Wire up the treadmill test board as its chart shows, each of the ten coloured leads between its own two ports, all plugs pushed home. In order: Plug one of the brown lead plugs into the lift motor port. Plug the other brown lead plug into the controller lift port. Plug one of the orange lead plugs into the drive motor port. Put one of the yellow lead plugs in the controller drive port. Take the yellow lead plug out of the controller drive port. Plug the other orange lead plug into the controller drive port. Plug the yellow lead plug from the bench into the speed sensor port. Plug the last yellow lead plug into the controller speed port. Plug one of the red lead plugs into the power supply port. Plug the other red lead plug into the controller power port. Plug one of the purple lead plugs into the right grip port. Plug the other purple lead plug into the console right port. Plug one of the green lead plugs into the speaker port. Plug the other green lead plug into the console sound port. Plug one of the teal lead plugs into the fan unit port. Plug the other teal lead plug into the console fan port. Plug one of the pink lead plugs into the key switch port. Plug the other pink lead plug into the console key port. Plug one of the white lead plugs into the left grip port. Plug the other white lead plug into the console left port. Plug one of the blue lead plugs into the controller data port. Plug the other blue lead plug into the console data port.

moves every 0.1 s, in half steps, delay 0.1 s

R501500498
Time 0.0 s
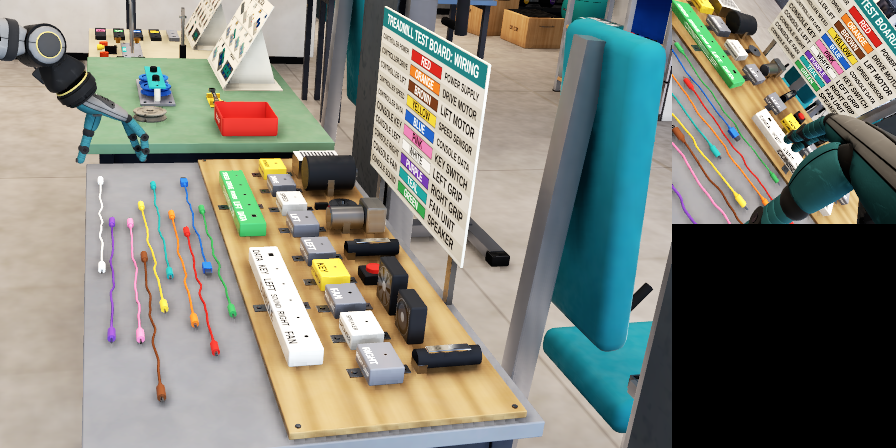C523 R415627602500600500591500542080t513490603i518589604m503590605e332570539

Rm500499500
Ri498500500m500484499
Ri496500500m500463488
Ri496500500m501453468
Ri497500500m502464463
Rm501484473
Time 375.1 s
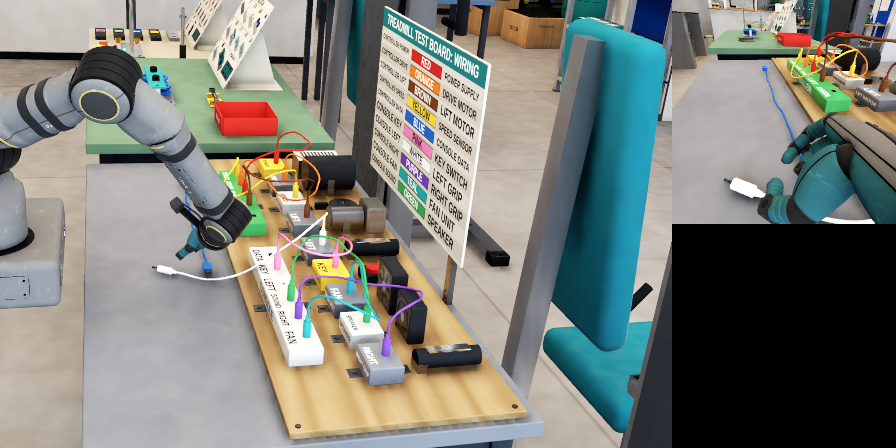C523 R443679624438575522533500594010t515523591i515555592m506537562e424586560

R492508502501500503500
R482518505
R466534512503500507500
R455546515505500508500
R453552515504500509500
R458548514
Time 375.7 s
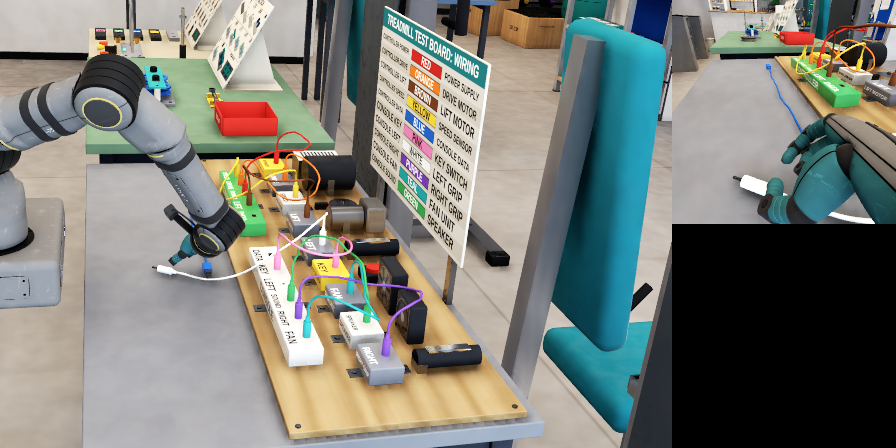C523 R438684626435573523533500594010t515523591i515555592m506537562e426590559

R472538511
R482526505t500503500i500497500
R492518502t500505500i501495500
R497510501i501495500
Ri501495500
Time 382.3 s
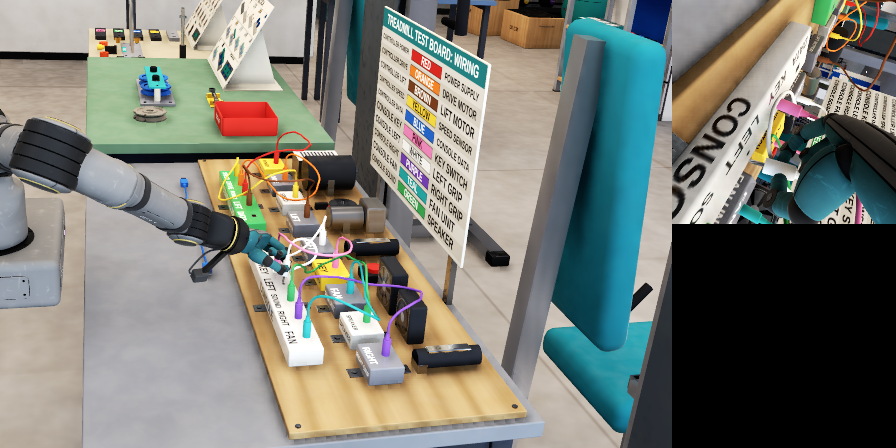C523 R493674603584552485518499598002t513528590i518547592m506538553e412604530

R505508503519500512500
R502510501
R498512499507500504500
R493510496
R492508495t501512494i500488492
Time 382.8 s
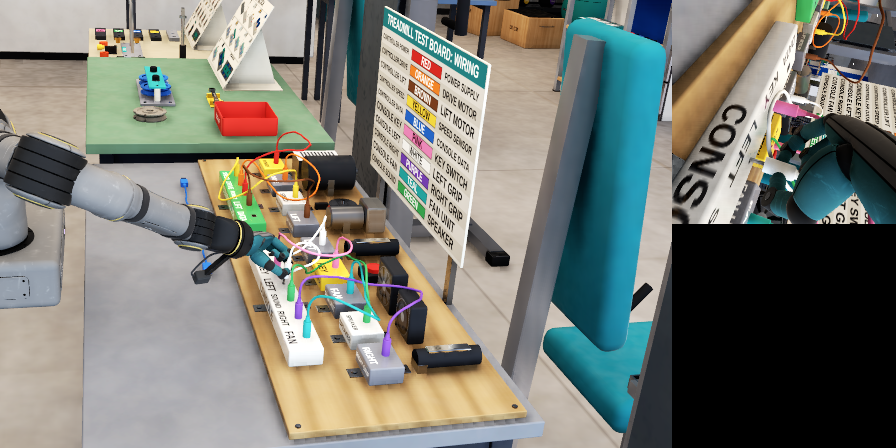C523 R493675603581558491518490598002t515528590i518547592m506538553e411608528

Rt502514493i501486491
Rt503516491i502484489
R498502499t504518489i504482487
Rt504520488i505480486
Rt504521487i505480485
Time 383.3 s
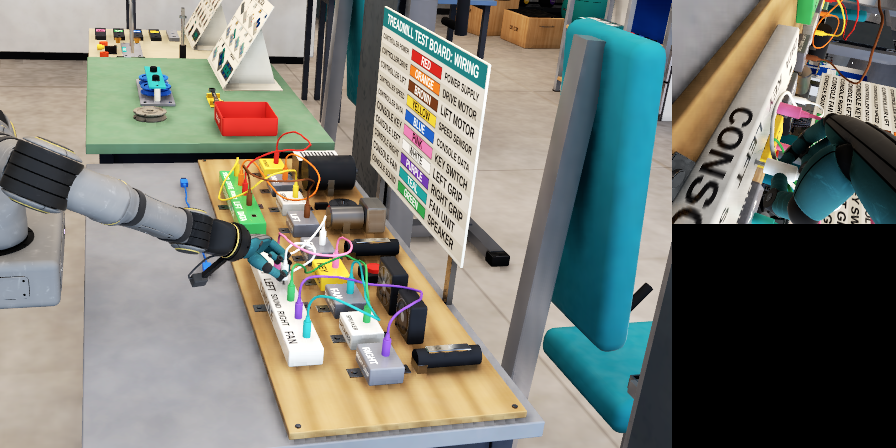C523 R492676603581559492518489598001t514529590i515547592m506538553e410609527

hold
hold
R500506500i505479484
R498512499e498518496
R498518499
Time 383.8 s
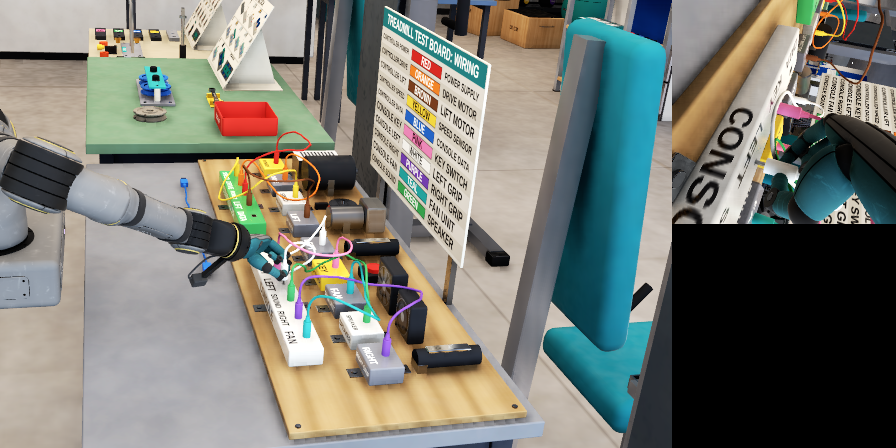C523 R492676603581559492518489598001t513529590i515547592m506538552e410609527

R498522499
R498522499
R498524499
R498522499
R498516499
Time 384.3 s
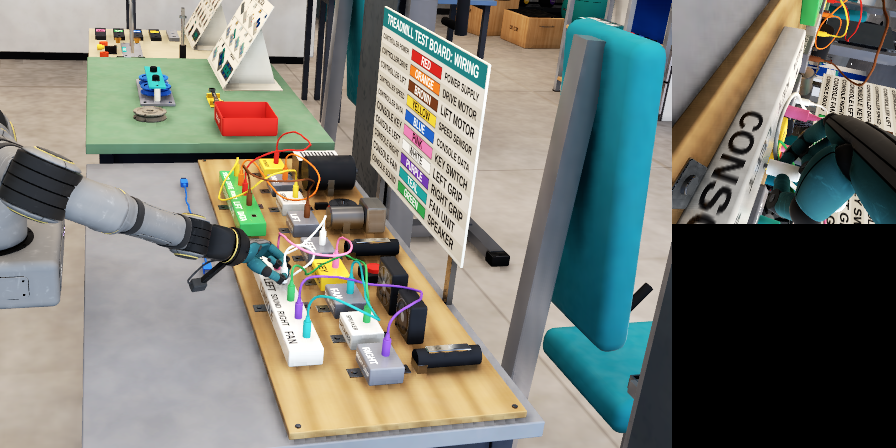C523 R492678603581558492518489598001t511530589i515547592m506539552e410613527

R498506499
R500500500
hold
R500500500
hold
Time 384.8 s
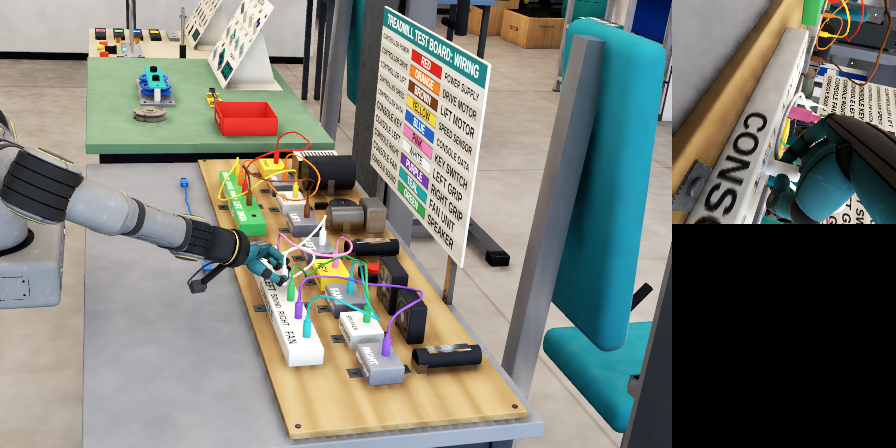C523 R492679603581559492518489598001t512529589i515547592m506539552e410613527

hold
R500498500i505480485m500499501
Rt504513493i503488491m500500502
R500496500t503500501i500501498m500499504
Rt502493501i499509499m499499508
R493494500t502492501i499510500m499499508
R486490500t501493500i499509500m500499507
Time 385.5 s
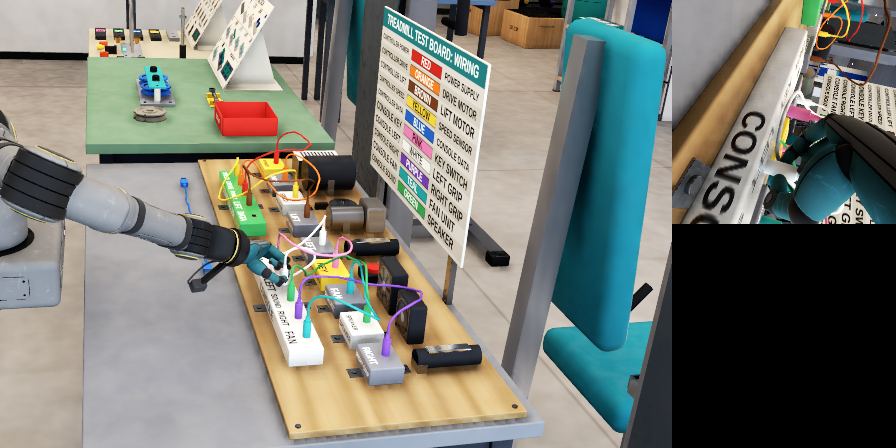C523 R492679603581559492518489598004t514527591i515550591m506537556e410612527

R474482500t500497500i499503500m500500505
R462472497t499500500
R450464492t500501500i500499500m500501500
R445454486m500500499
R448434481e443442481
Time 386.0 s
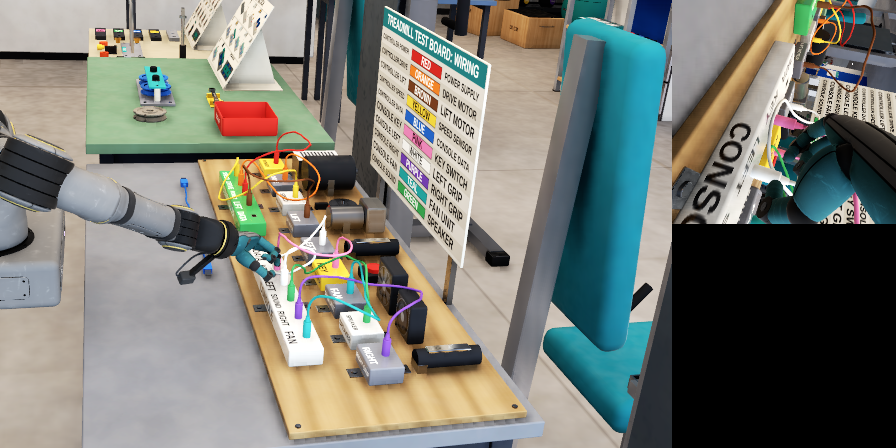C523 R486674602581559492518489598013t514521591i514558591m505537563e406607525

R458414476
R487400473
R517398468
R557408465
R583420465
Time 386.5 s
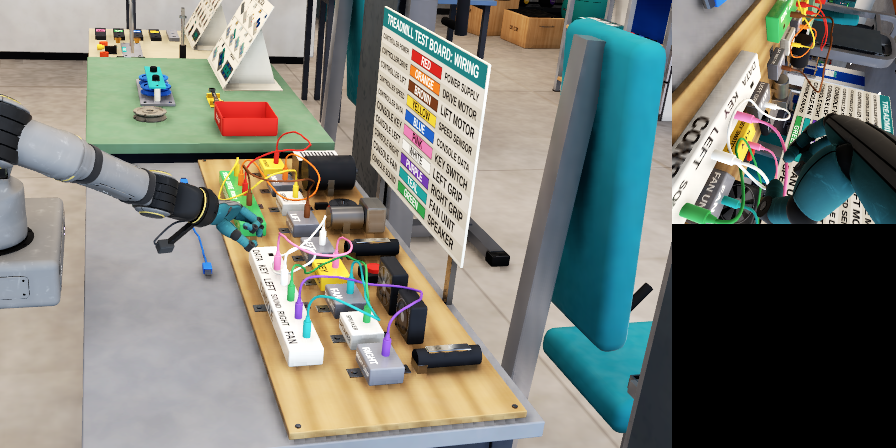C523 R479659598581559491518489598012t514522591i514557591m505537563e395592523

R586438469
R569456477
R541474488
hold
hold
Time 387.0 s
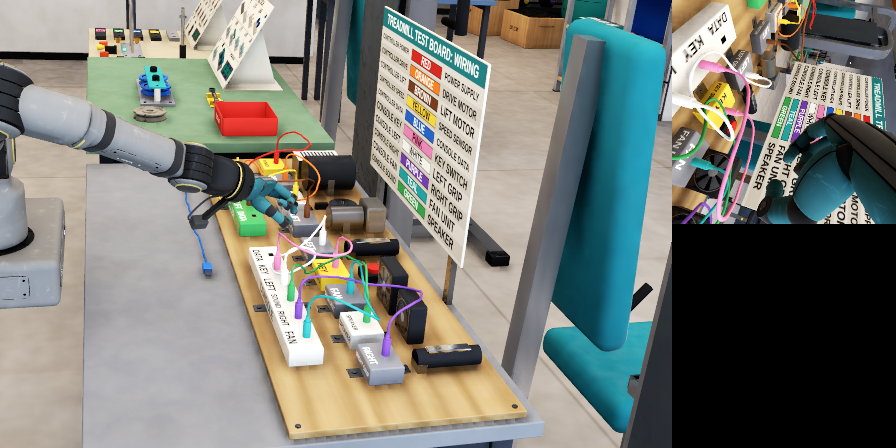C523 R494645592580559492518489598012t514522591i514557591m505537563e396585528

hold
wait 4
R502502501
hold
hold
hold
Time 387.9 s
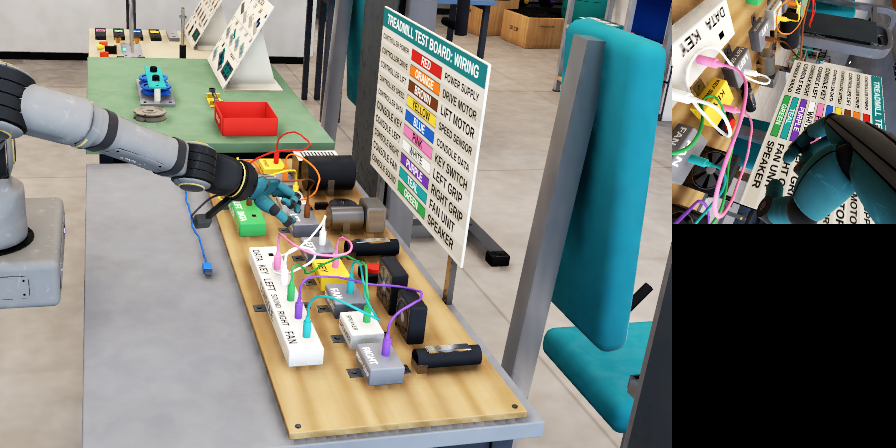C523 R495645592581559492518489598012t514522591i514557591m505537563e396585528

R495500516501504503500t500499500i500501500
R489498536503506507500
R480498573506512513500
R473498606509516520500e537432584
R469498636513522525500e545424613
R465496653515524528500e546430630
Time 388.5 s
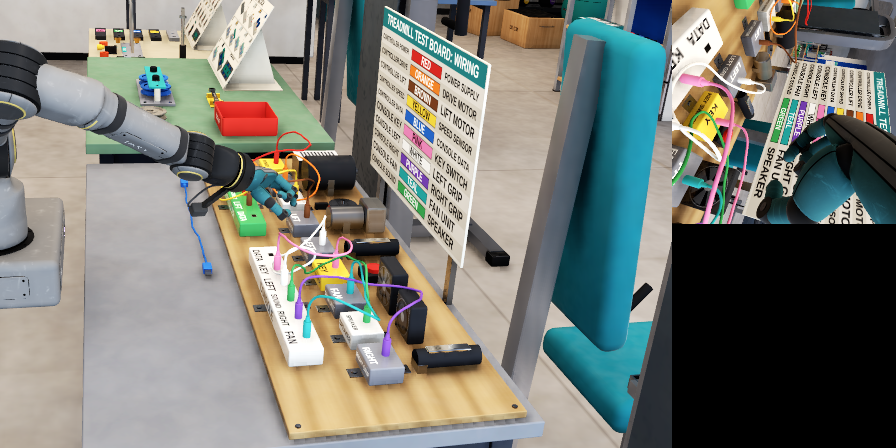C523 R492645601576564489524488596013t514521591i514558591m505537563e400578535

R462496658519524531500
R457494659521522530500
R445494655525522528500e523474609
R432494649526522526500e522490589
R419496640528522527500e522500570
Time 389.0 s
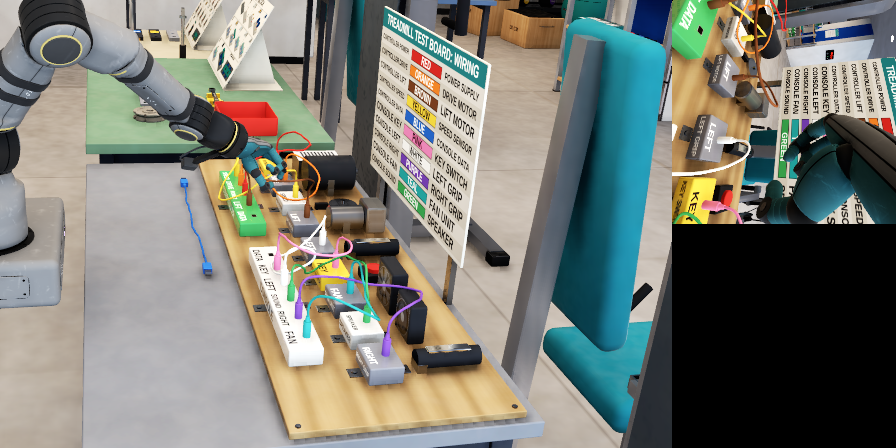C523 R484645630561578487541483590014t514521591i514558591m505537563e408567562

R409498634530522528500e524508563
R405500632530522528500e528516560
R407500633531522526500e535526565
R414504637532522527500e541538573
R421506641532522527500e542546583
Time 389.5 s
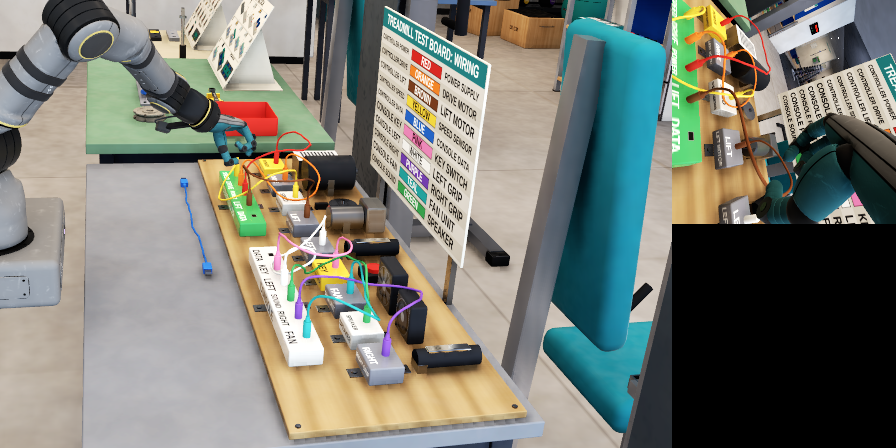C523 R466645659543590496559476577014t514521591i514558591m505537563e413568576

R427508646533522530500e539556593
R430510645534524533500e531560597
R435510645537524535500e523566599
R435512645539524539500e514568598
R437516642544524542500e505572593
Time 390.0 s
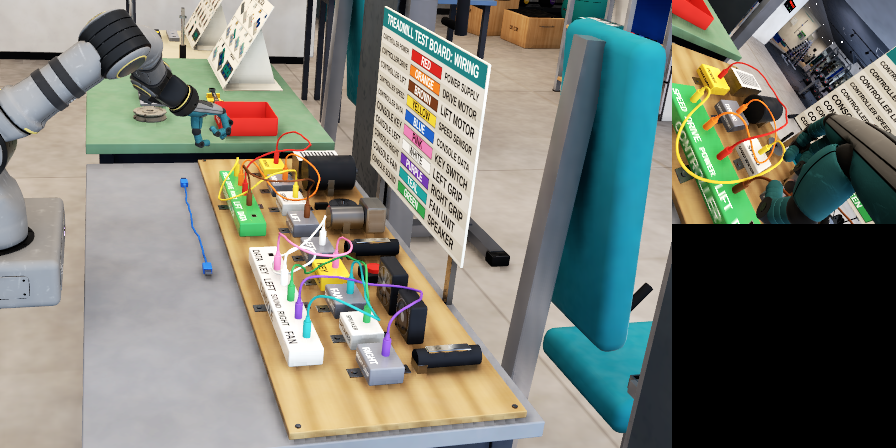C523 R447647693520597514578476558014t514521591i514558591m505537563e420580595

R439522639549524545500e500576587
R445538626556524547500e498580574
R452556609560524547500e500584559
R463584585561522543500e506594544
R470608566558520539500e508608533
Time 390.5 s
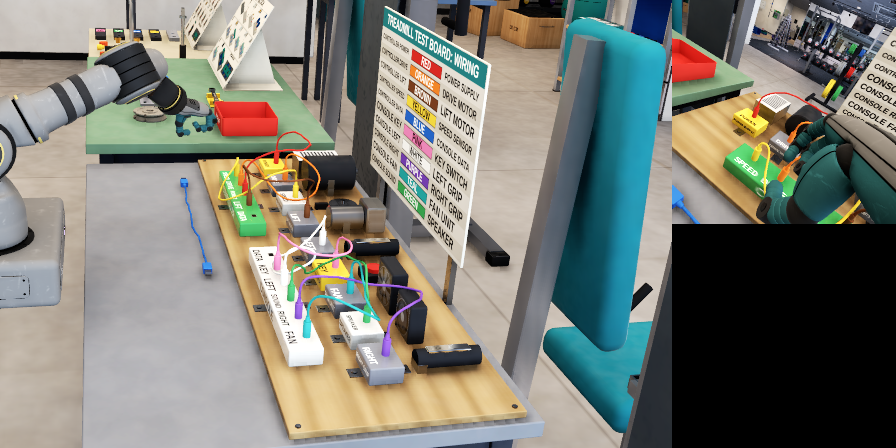C523 R433653722494589545593488536014t514521591i514558591m505537563e420596613

R476622549547516530500e501614532
R481624538536512522500
R488602526520506513500
R491576518
R497542508
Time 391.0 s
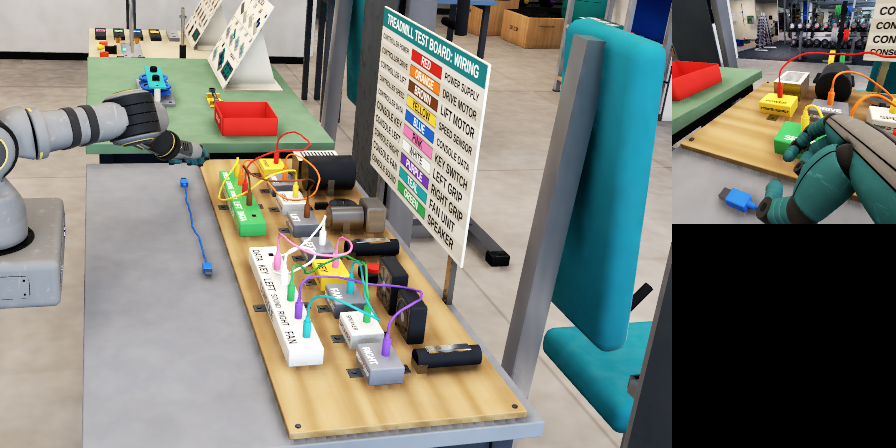C523 R427675734483569571597500523014t514521591i514558591m505537563e419617621

R501518503503500499500
hold
R501498498
hold
hold
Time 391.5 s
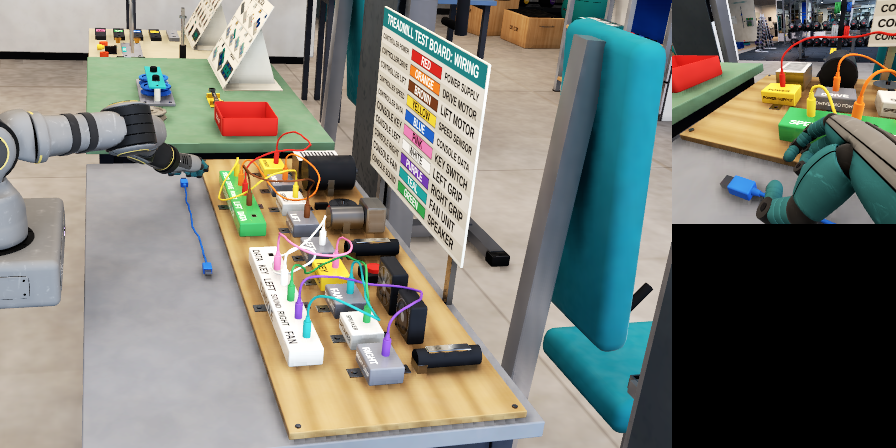C523 R427681736483567572597500523014t514521591i514558591m505537563e418621622

hold
hold
R501496498
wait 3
R497504508
R494514520497500501500
R490526539496502500500
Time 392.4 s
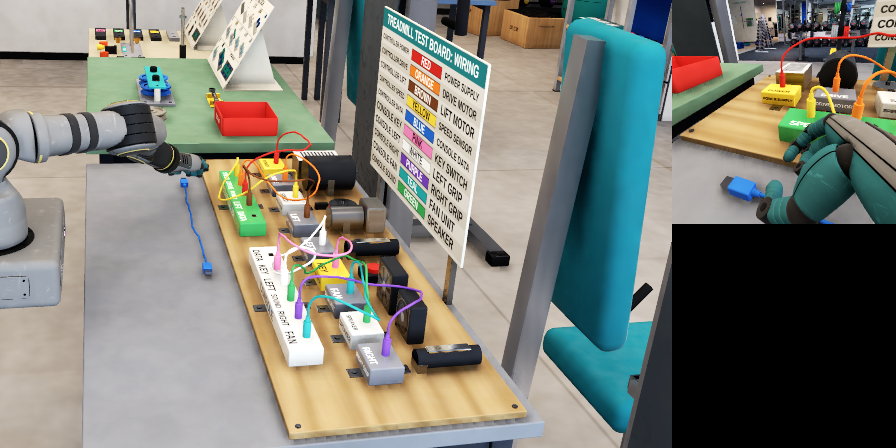C523 R427681736483567572597500523014t514521591i514558591m505537563e418621622

R489536552494502498500
R488542554494502498500
R490540546
R495532530497502498500
R497524517t500503500i500498500
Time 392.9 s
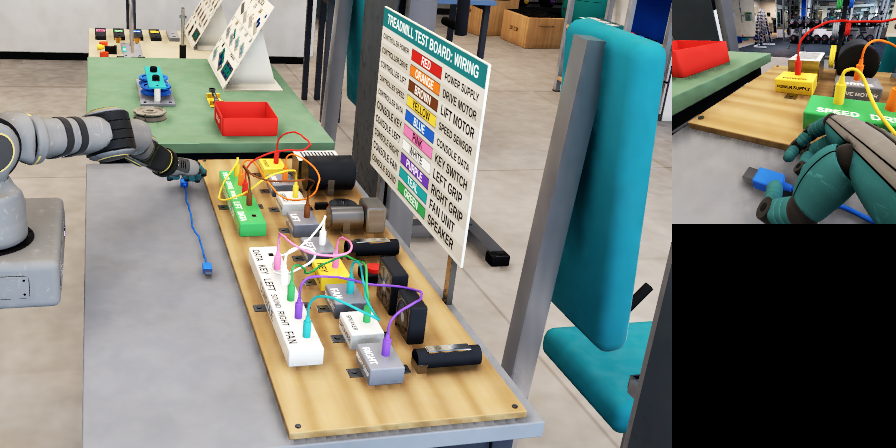C523 R425688746484570569598501522014t514521591i514558591m505537563e405628632

R498516506t500505500i500495501
R499510502
R500506500t500502500i500495500
Rt500497500i501494500
Ri501494500
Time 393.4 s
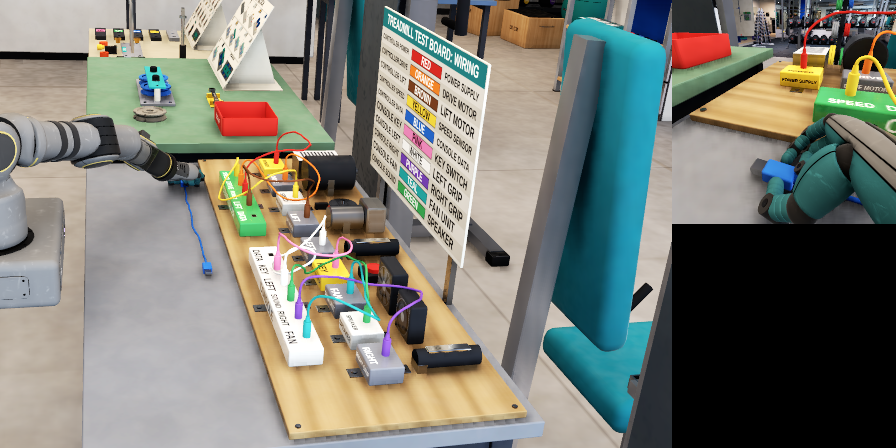C523 R424691748485571569598500521008t514524591i515553592m505537561e399632635

Ri501495500
Rt500504499i500496498
Rt501514495i502490493m500500499
Rt502521489i504484487m500500497
Rt502523487i504482485
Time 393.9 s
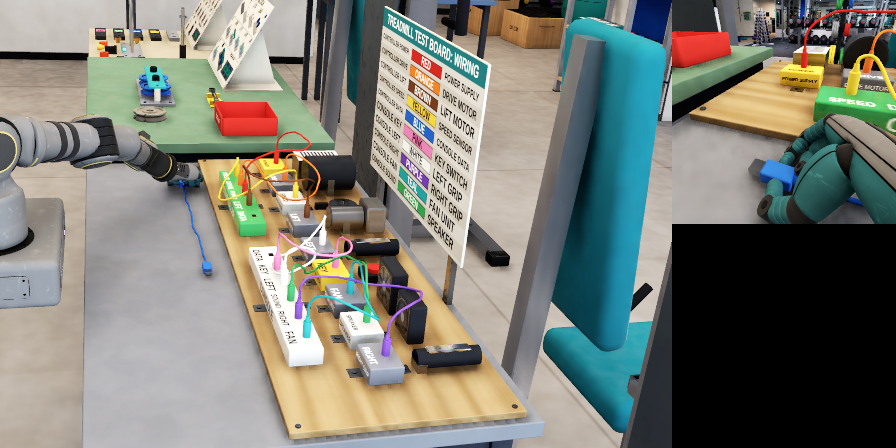C523 R424692748485571569598500521007t515523591i515548592m505537561e399632635

Rt502524486i504480485
Rm500500497
R501492498
R501480498
R501462498i505479484m500500498
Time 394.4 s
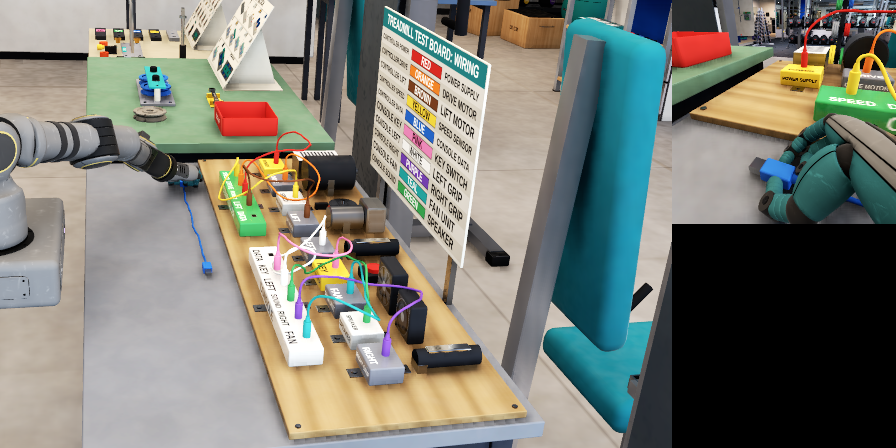C523 R424692748485571569598500521006t515524591i516549592m505537557e399632635

R501450498t501519489i504481487m500500498
R499452497t501514492i503485490m500500498
R501460498t500510494i503488493m500500498
R501474498m500500498
R501486498m500501498
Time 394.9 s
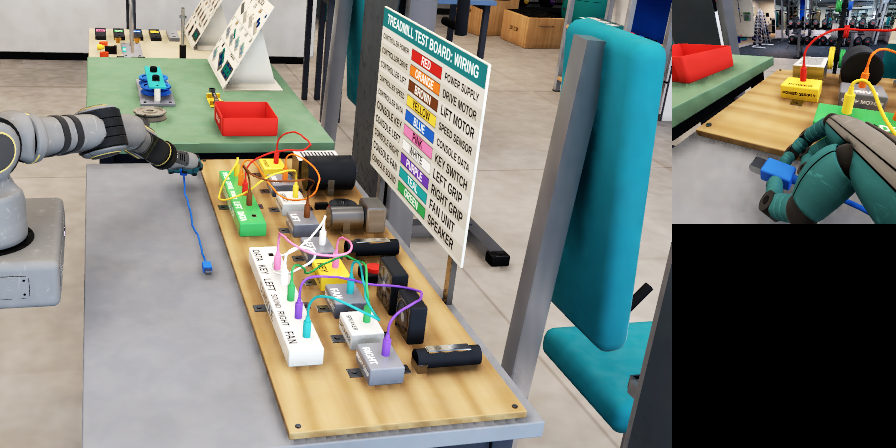C523 R424684748485571569598500521006t515525591i515549593m505537554e403626634

hold
hold
hold
R497484493499496497500
R496464488499490494500
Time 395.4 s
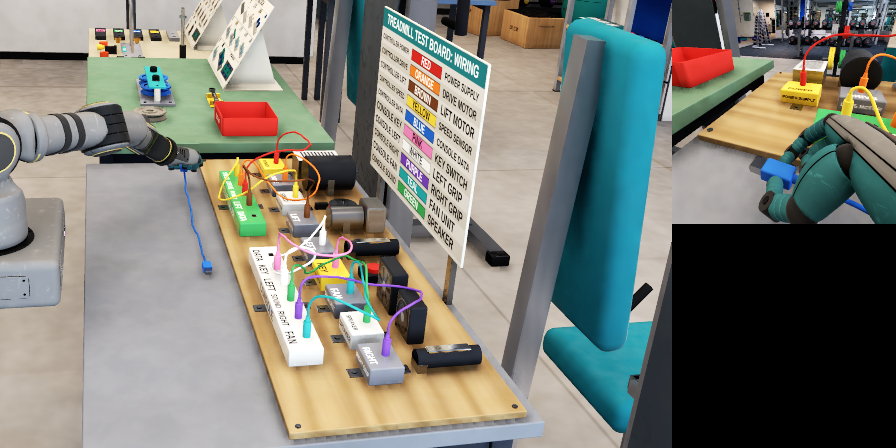C523 R424682748485571569598500521006t515524591i515549593m505538552e404625634

R492432479496480488500e549448472
R489404469491472480500e556428460
R481380459486462470500t500512494i503487492e555406450
R472370447481454459500t500514492i503485490m500500501e548390443
R464376430476452452500t501516491i504483488e536380435
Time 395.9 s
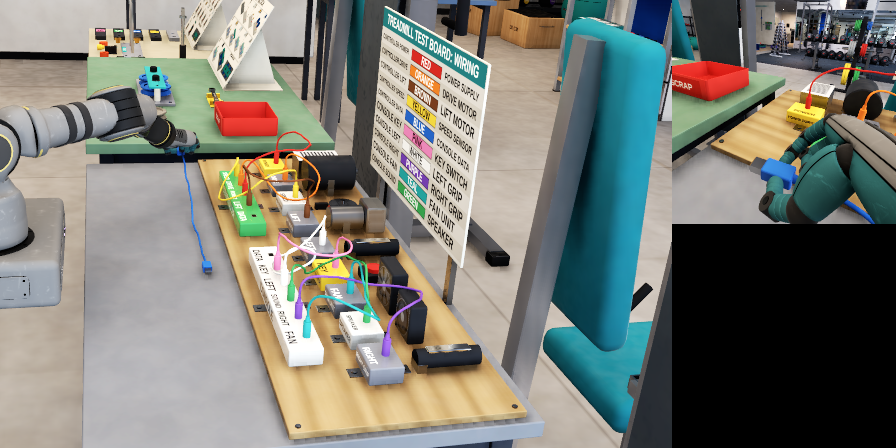C523 R422668744483575564593491535006t515525591i515549593m505538552e412614628

R454392415473452445500t501518489i504481486
R445412399469454440500t502520488i505480485
R443432388467456437500t502522486i505478483
R453452383465460435500e478388430
R470468382463464434500e470400431
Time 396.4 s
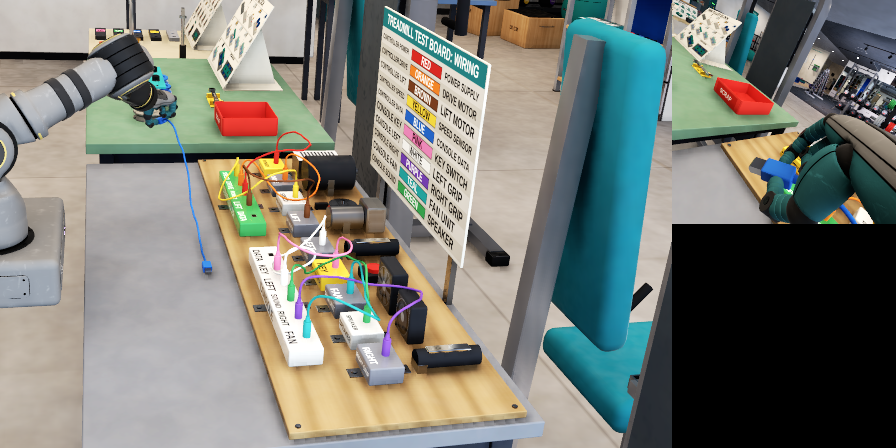C523 R414648728495588547571470563006t515525591i515549593m505538553e417589614

R503486386461464435500e468416435
R532500393458466436500e466428438
R562512397457464437500e469442440
R579520401458464438500
R592524402457460440500
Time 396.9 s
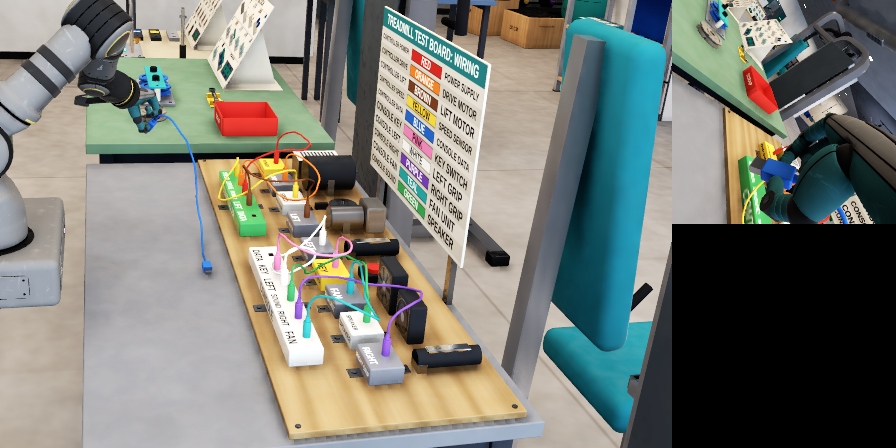C523 R415644702532591525531465588006t515525591i515549593m505538553e411571600

R598528404458458443500t502520487i505479484
R602530401460456447500t501516490i504482487m500500499
R604534402463456451500t500512493i503486491m500500498e510494443
R607542409469458459500t500510494i503488492m500500499
R605552427475464468500
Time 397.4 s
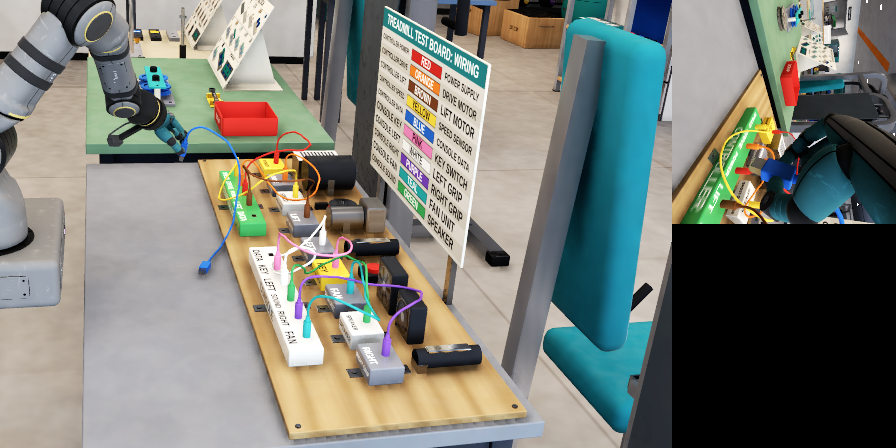C523 R436650682563576515491487599006t515525591i515549593m505538552e408565589

R599568459483474478500t500512493i503485490m500500501
R589580490490484486500t501515492i504484489
R571586514t501517490i504482487
R554586527t502519489i504480485
R541570526t502521487i505478483
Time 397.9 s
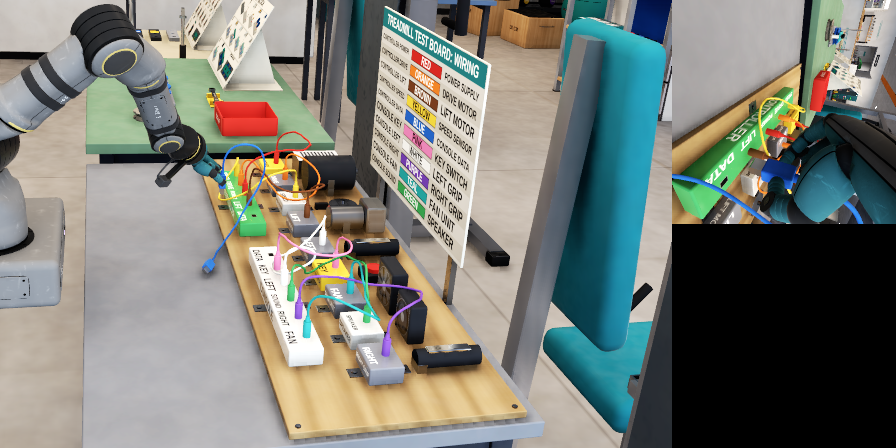C523 R457663675571567519472503596006t514525591i515550593m505538552e421577584

R535554520500500500500i505478482
R538532515t503522486
R545516512t503520488i505479484
R545504512t502516491i504482488m500500499
R543498511t501511494i503486491
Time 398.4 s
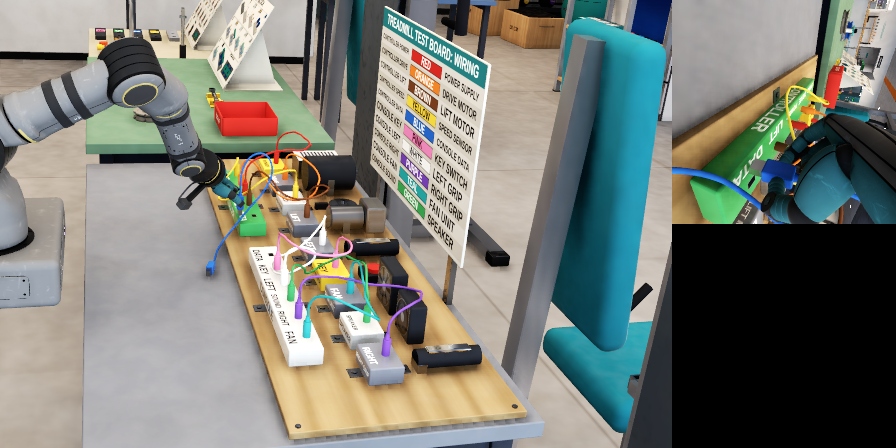C523 R464674679571567519472503596006t514525591i515550593m505538552e427588588

R532496506t501510494i503487492
R521494504
R511496502m500500501
hold
R503498499501500498500
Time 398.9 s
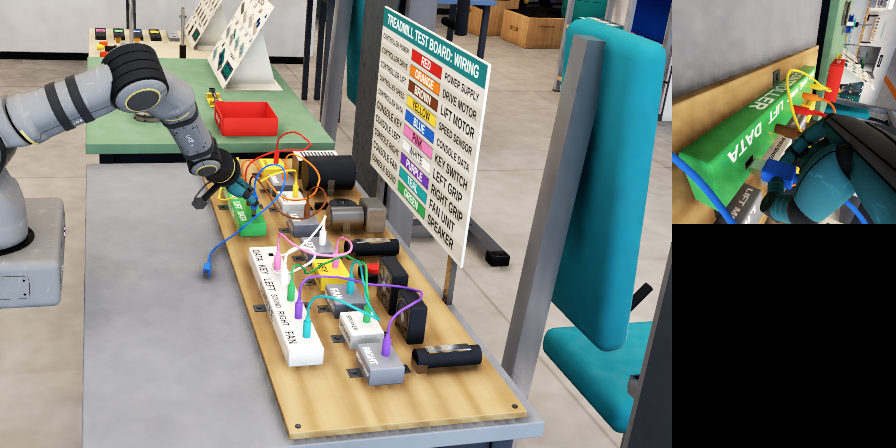C523 R471674681571567519472503596006t514525591i515550593m505538552e428590590

hold
R501498498
hold
hold
hold
R498500499
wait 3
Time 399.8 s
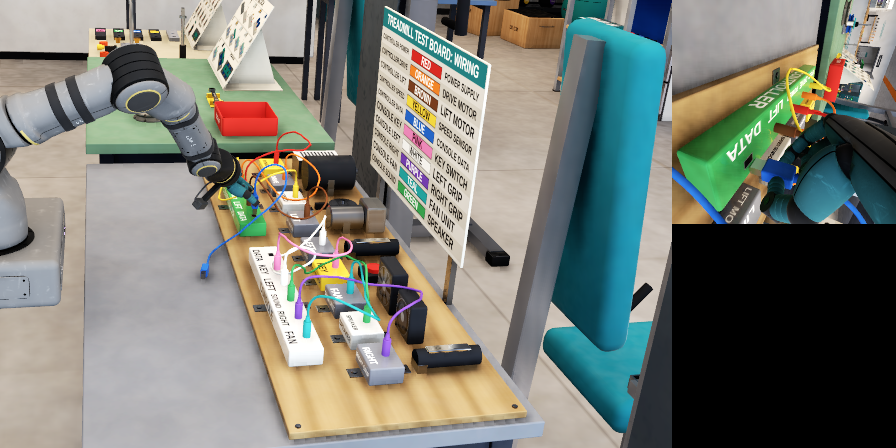C523 R472674681572567519472503596006t514525591i515550593m505538553e428591590

R500502500506502502500e511518483
R501502498511502502500
R501506498513504501500
R501508498512502500500
R500512500
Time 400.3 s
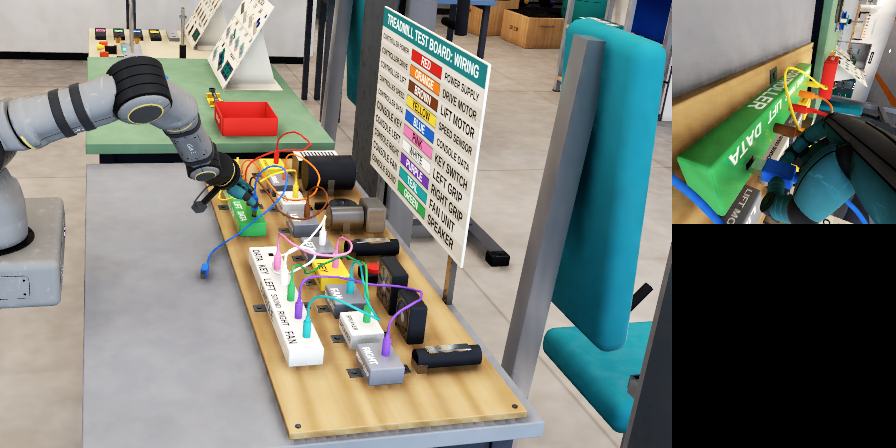C523 R472675681572567521473499596006t514525591i515550593m505538553e430594586

R501512498
hold
Rt501511494i503486491
Rt501513493i503484489
Rt502515492i504482488
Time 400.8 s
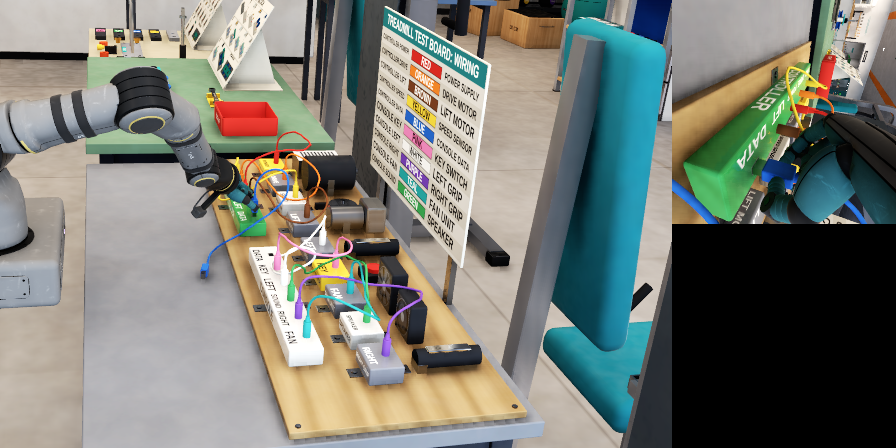C523 R472676681572566523474496596006t514525591i515550593m505538553e432598585

Rt502518490i504481486
Rt502520489i504479484
Rt503521487i505478482
hold
R499502497
